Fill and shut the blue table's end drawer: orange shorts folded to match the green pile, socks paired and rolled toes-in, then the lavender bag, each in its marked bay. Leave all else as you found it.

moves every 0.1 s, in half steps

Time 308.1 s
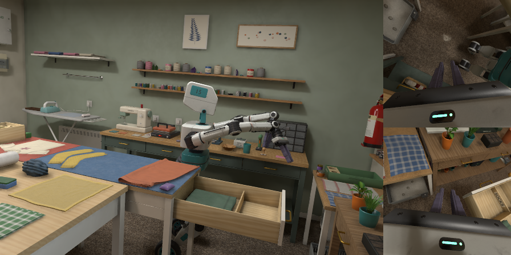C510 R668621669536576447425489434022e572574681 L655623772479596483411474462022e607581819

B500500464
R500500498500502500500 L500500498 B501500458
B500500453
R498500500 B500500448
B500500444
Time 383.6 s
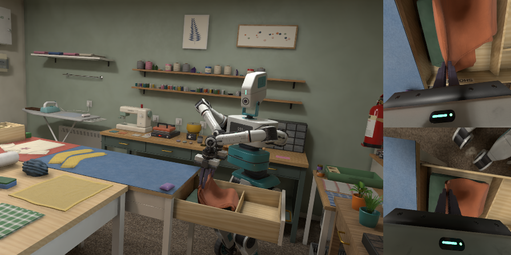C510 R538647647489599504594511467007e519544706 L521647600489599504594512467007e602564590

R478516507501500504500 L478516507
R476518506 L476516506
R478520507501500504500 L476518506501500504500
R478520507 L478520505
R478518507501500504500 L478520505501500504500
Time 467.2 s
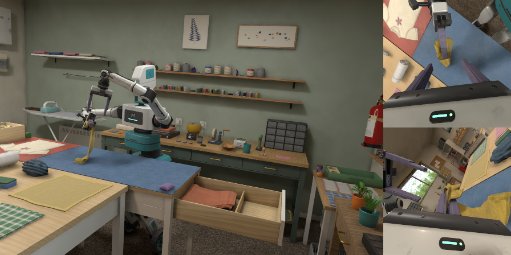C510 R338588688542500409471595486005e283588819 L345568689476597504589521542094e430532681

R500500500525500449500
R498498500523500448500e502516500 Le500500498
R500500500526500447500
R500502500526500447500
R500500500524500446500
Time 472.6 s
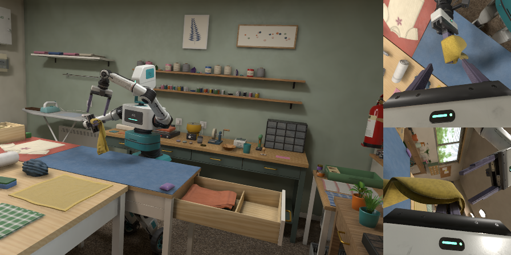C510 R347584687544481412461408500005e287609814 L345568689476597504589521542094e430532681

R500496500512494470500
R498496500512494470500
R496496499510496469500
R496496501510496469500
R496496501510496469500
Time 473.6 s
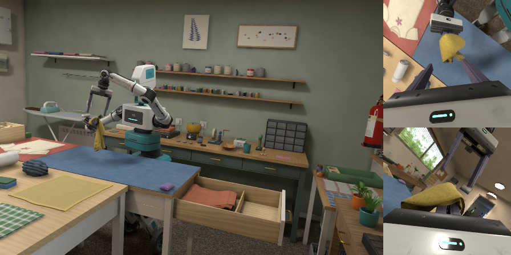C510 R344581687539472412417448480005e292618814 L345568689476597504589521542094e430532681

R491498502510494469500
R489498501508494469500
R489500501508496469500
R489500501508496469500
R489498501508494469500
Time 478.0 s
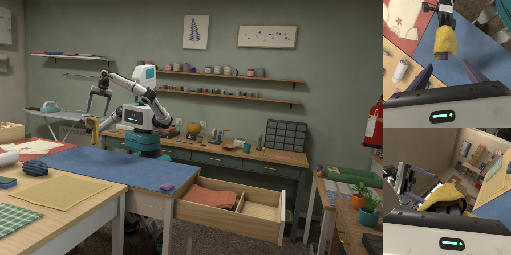C510 R337581688529466411483590460005e299628817 L345568689476597504589521542094e430532681

R500500500515484458500
R500500500515484458500
R500500500515484458500
R500500500513484458500
R500500500512484460500
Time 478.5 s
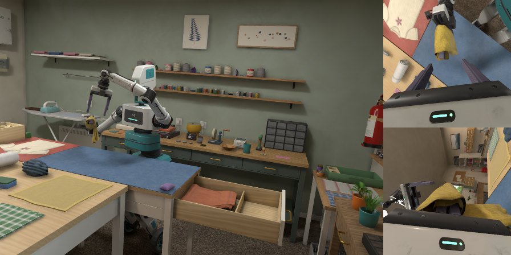C510 R337581688529465411527592473005e300629817 L345568689476597504589521542094e430532681

R500500500514484460500e519522497
R500500500515484458500
R500500500513486458500e526528496
R498500500511488464500e520520495
R498500500509488471500
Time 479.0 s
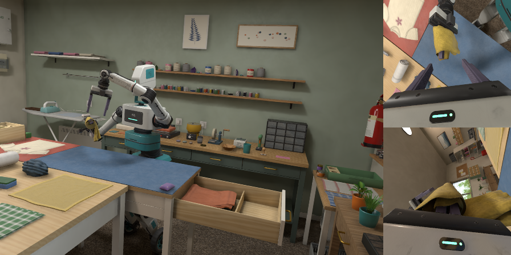C510 R337581688529466411562578490005e305635816 L345568689476597504589521542094e430532681

R500500500508490477500e509510496
R500500500506494483500
hold
hold
hold
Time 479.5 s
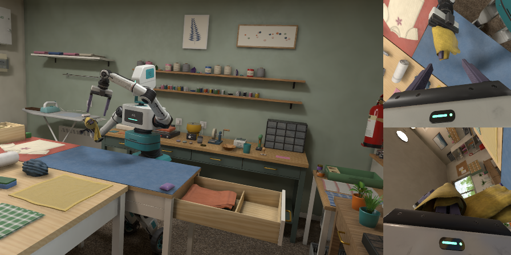C510 R337581688529466411569572495005e307636816 L345568689476597504589521542094e430532681

hold
hold
hold
hold
hold
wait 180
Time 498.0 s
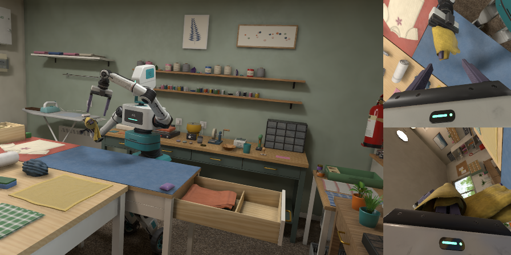C510 R337581688529466411569572495005e307636816 L345568689476597504589521542094e430532681

R502500500501498494500 L500500502500500500515
R504500501504494491500 L500500502498500500500
R504500501505492487500 L501498504
R504502501506492483500 L501498504499500498500
R508502502507490479500 L500498506497500497500
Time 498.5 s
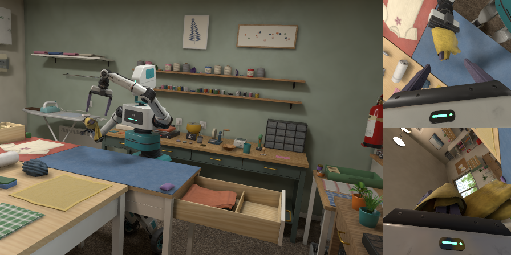C510 R338582688530466411576565501005e307637815 L345568690477597503589520541109e430531682

R508500502508486477500 L500498506
R508500502510486476500 L502498507496498499500
R508502502511488474500 L502498507496498499500
R508502502511486474500 L500500508497500497500
R508500502510486476500 L500500508497500497500
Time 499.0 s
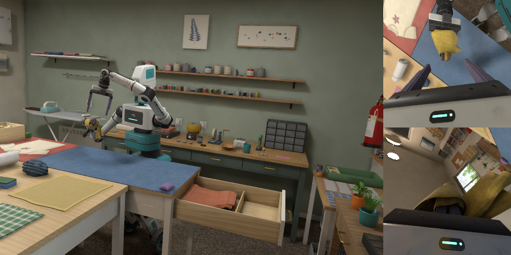C510 R340582689534467412589542519005e307637815 L345568692479598499589520541109e429530684

R508500502510488476500 L500498506496498499500
R510500502510486476500 L502498507496498499500
R507500504510486476500 L502498509497500497500
R505502503511488474500 L500498508497500497500
R508500502511488474500 L500498508496498499500
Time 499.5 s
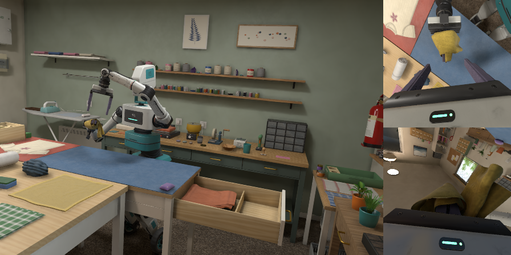C510 R343582690537467413593517533005e306636815 L345567694480598495589520542109e428528686

R508498502510486476500 L502498507496498499500
R507500504510486476500 L502498507497500497500
R505500503511488474500 L500498506497500497500
R505500503512488476500 L500498506496498499500
R506500501512488476500 L500498506496498499500
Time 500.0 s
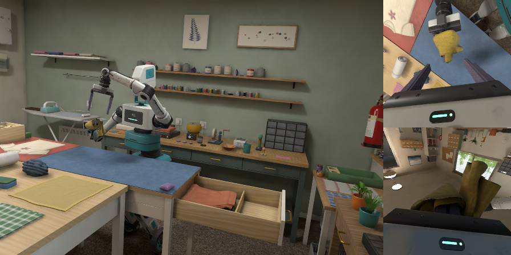C510 R344582690540467414589491545005e306635816 L346567696482598491588520542109e427527688

R508500502510488476500 L500498508497500497500
R505500503510488476500 L500498508497500497500
R505500503513486474500 L502498507497498497500
R505498503513486474500 L502498507496498499500
R503498503512488476500 L500498506496500499500
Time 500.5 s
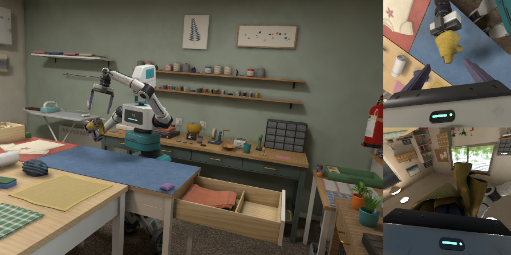C510 R346582691542466416577465553005e305635816 L346566698484598488588520542109e426526690

R505500503512488476500 L500498508497500497500
R505500503513488474500 L502498509497498497500
R503498503513488474500 L502498507496498499500
R505498503512488476500 L500498506496500499500
R506500501512488476500 L500500506497500497500
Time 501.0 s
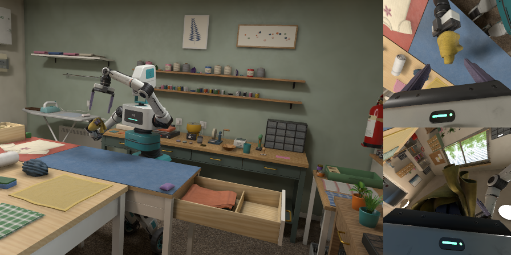C510 R347582692544466417560442555005e303633816 L347565700486598484589520542109e425524692

R503498503512488476500 L500498508497498497500
R503498503512488476500 L502498509496498499500
R503498503513488474500e494494500 L502498507496500499500
R503498503513488474500 L500498506497500497500
R503498503512488476500 L500498506497498497500
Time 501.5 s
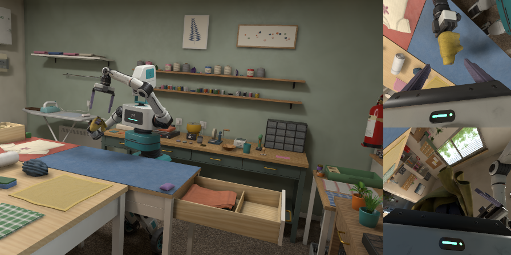C510 R348581693545465418540425553005e302632817 L347565702488597481589519542109e423523695

R503498503512488476500 L500498508496498499500e499490514
R503500503512488476500 L502498507496500499500
R501500502512488476500 L502498507497500497500
R501498502513488474500 L500498508497500497500
R501498502512488476500 L500498508496498499500
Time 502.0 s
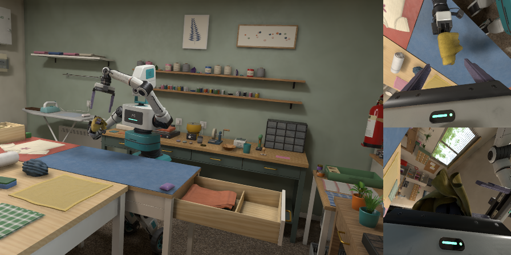C510 R349581694546464419512412546005e302631817 L347564704490597477588519542109e422522698

R501498502511490480500 L502498507496498499500
R501498502511492482500 L501498504
R500498502508492485500 L499498504498500500500
R500500500504494491500
L501500502
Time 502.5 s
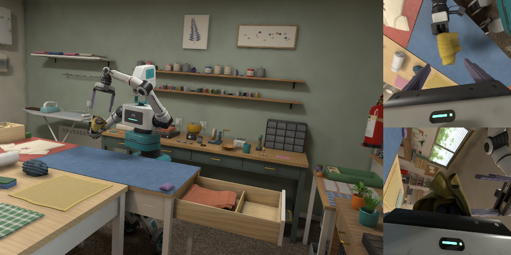C510 R349580694547464420497408540005e300630817 L347564705491596474588520543109e422521700

R500500500502500499500
hold
hold
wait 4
L498506501500500498494
L495514505499500498500
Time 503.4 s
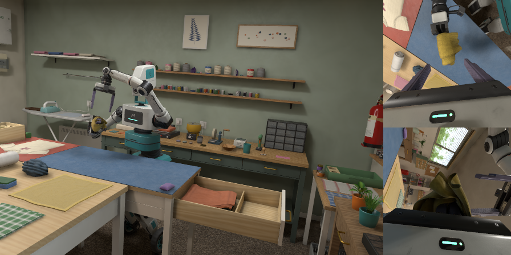C510 R349580694547464419497408539005e300629817 L347564705491596475588519543109e421521700

L490522508
L487528511498498500500
L487536511498498500500
L487542509498500500500e487506501
L490544506499500498500e490506499
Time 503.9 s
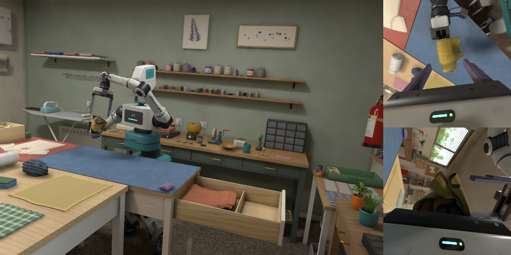C510 R349580694547464419497408539005e300629817 L344573708493596472588519543103e418523700

L495544505499500498500
L496544501498500500500
L497544495
L496544493
L496544491500500500492
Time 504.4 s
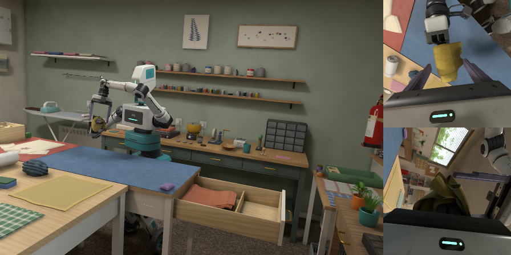C510 R349580694547464419497408539005e300629817 L343584708494596471588519543103e416526697

L494538490e498510491
L494532490e498508493
L496524493e498508493
L498518493e498506493
L499510496e499502496
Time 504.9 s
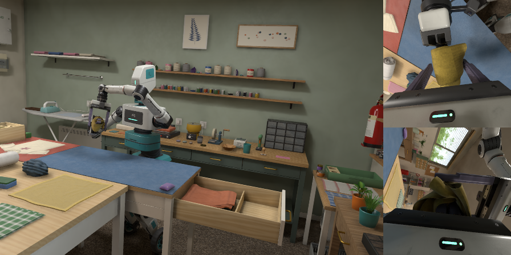C510 R349580694547464419497408539005e300629817 L341594705494596471588519543095e415529695

hold
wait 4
L500500500500500500461
hold
hold
hold
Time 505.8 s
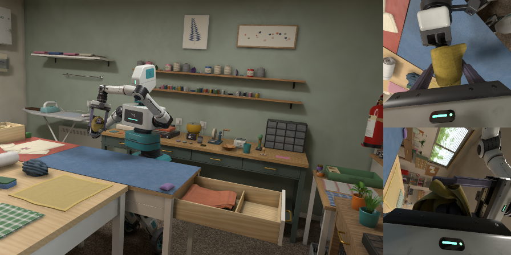C510 R349580694547464419497408539005e300629817 L341594705493596471588519543081e415529695

hold
L500500500500500500497
hold
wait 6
L500498500500500500490
hold
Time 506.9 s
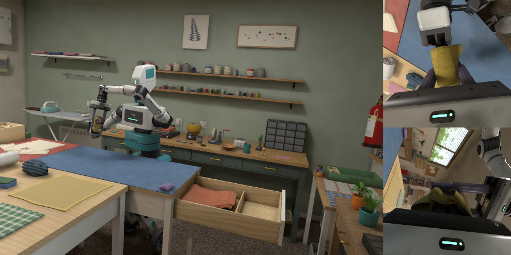C510 R349580694547464419497408539005e300629817 L341594705494596471588519543054e415529695

hold
hold
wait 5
L503498497
L506496491
L507494487
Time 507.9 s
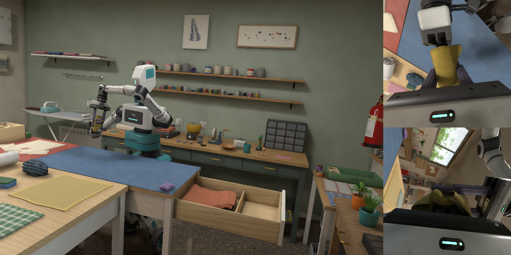C510 R349580694547464419497408539005e300629817 L342594705494596471588519543047e415529694

L508494485500500502500
L510492484
L511492482
L510492484
L508494485
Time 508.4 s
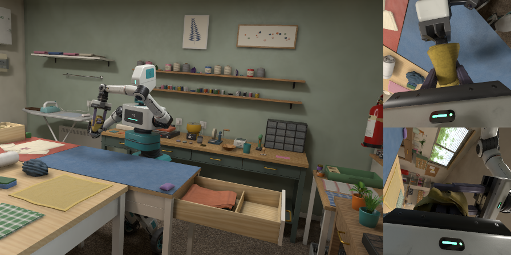C510 R350580694547464419497408539005e300629817 L343593702493596472588519543047e418529692

L507494487
hold
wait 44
R497502503500500498510
R497502503500500500508
hold
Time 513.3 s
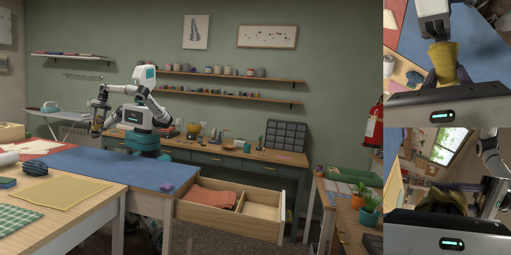C510 R350580694547464419497408539009e300629817 L344592701493596472588519543047e418529692

hold
hold
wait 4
L504498493
L506498491
L507496487
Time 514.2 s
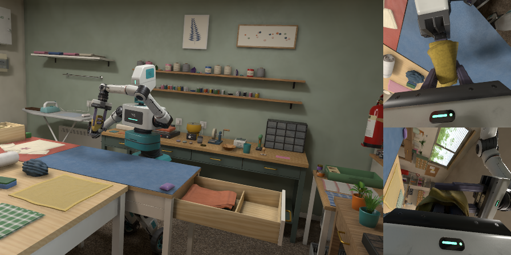C510 R350580694547464419497408539012e300629817 L344592700493596472588519542047e419529691

L508496484
L511494482
L511494482500498502500
L508494484
L508496485
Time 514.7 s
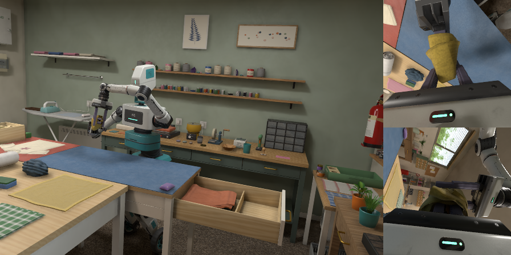C510 R349580694547464419497408539012e300629817 L346591697492596472588520543046e421529689

R498500501 L507496487
L506496491
L503498495500500500500
hold
hold
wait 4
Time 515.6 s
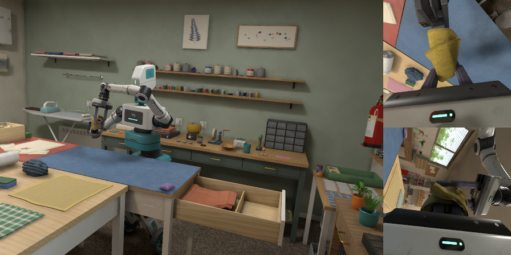C510 R349580694547464419497408539012e300629817 L347590695493596472588520543045e423529689

L500500498500500500540
L500500498500500500540
L500500500500500500540
L502500500500500500540
L502500500500500500540
L500500500500500500540
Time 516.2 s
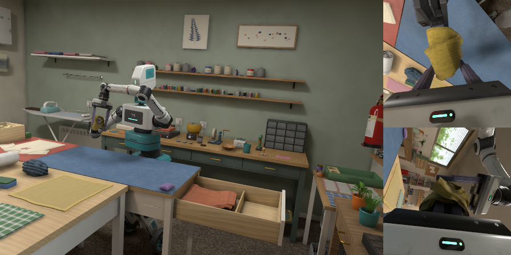C510 R349580694547464419497408539012e300629817 L347590695493596472588519543074e423529688

L498500500500500500535
hold
L500500500
hold
hold
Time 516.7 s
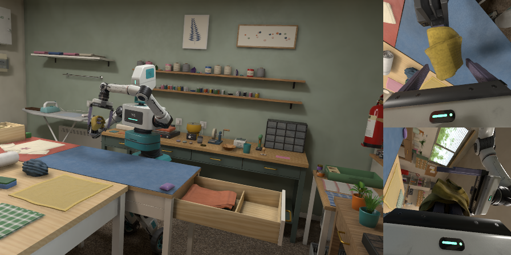C510 R349580694547464419497408539012e300629817 L347590695493596472588519543119e423529688

hold
hold
hold
L502498500e505494505
L505496503
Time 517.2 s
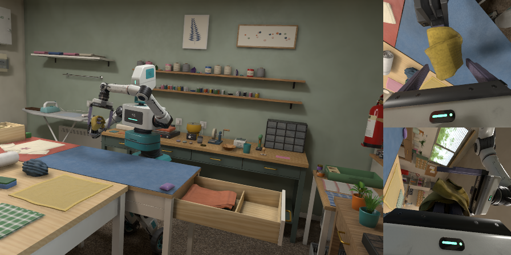C510 R349580694547464419497408539012e300629817 L347590695493596472588519543119e423528689

L508496510
L507500512498498500500
L502504517497498497500
L492508523496498493500
L487510528496498493500
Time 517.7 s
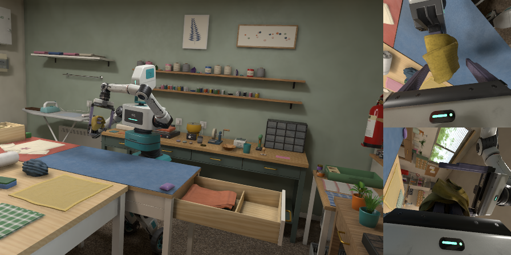C510 R349580694547464419497408539012e300629817 L348590699496595469588518544119e421527692

L485512527494498492500
L483512527
L483512527
L485510525500500500500
L485510525e482500520
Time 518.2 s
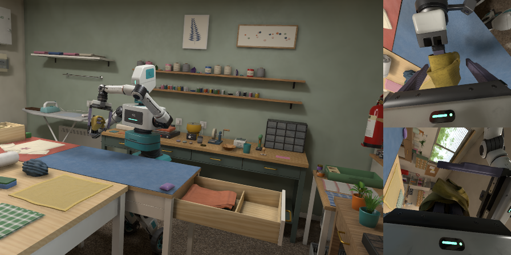C510 R349580694547464419497408539012e300629817 L344594707500594467588516544119e412528698

L485512525
L483512525
L484512523
L487512519
L490508516
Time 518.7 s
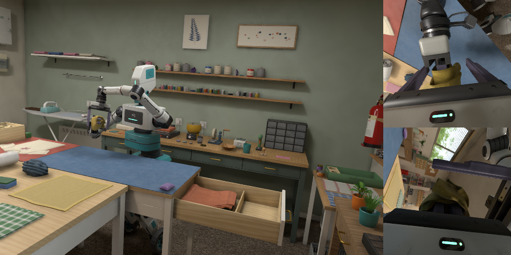C510 R349580694547464419497408539012e300629817 L340597713500594466588516544119e407530703

L491506510
L494504507
hold
hold
hold
L500500500500500500490
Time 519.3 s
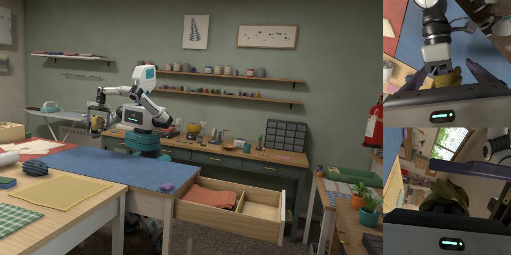C510 R349580694547464419497408539012e300629817 L338598715499594467588516544119e406530704

hold
hold
hold
L499500498500500500479
hold
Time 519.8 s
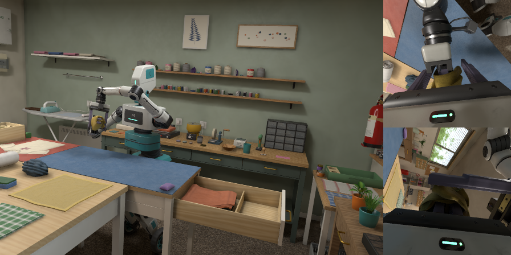C510 R349580694547464419497408539012e300629817 L338598715499594467588516544088e406530704

L496500499500500500473
L496500499
L496500499500500500467
L496498499
L498498500500500500490
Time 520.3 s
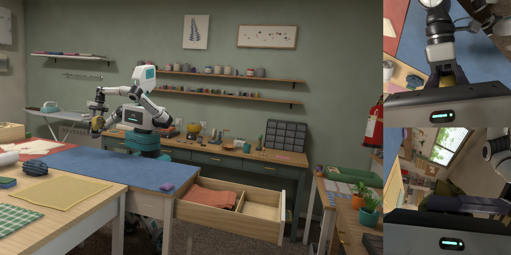C510 R350580694547464419497408539013e300629817 L337597714499594467588516544034e405531704

L500500500500500500494
L500500500
L500500500
L500500500
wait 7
L503498497
L505496495
